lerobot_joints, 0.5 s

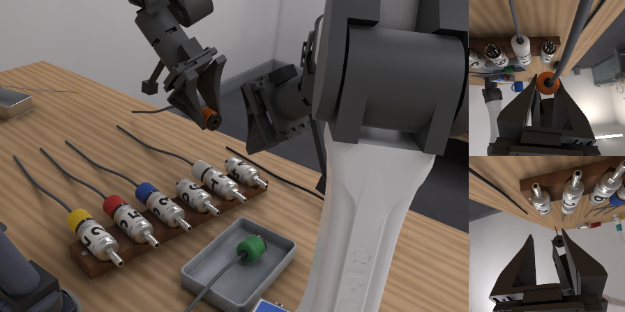R joints 28 10 107 25 54 -38, 400 -35 906, 17 75 -64, -98 21 -2, 47. L joints 21 11 103 43 47 -78, 406 79 910, 4 -74 -67, 94 -19 27, 31. Camera -171 -339 1267, 73 45 -51, 57 -82 8
{"right_j1.pos": 27.6, "right_j2.pos": 9.8, "right_j3.pos": 107.1, "right_j4.pos": 25.1, "right_j5.pos": 54.3, "right_j6.pos": -38.1, "right_grip.pos": 62, "left_j1.pos": 20.8, "left_j2.pos": 10.6, "left_j3.pos": 102.7, "left_j4.pos": 42.8, "left_j5.pos": 47.4, "left_j6.pos": -77.8, "left_grip.pos": 41}

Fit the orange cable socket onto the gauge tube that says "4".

{"right_j1.pos": 27.3, "right_j2.pos": 9.9, "right_j3.pos": 107.1, "right_j4.pos": 25.1, "right_j5.pos": 54.0, "right_j6.pos": -38.3, "right_grip.pos": 62, "left_j1.pos": 20.4, "left_j2.pos": 15.4, "left_j3.pos": 102.9, "left_j4.pos": 37.6, "left_j5.pos": 46.1, "left_j6.pos": -79.3, "left_grip.pos": 28}
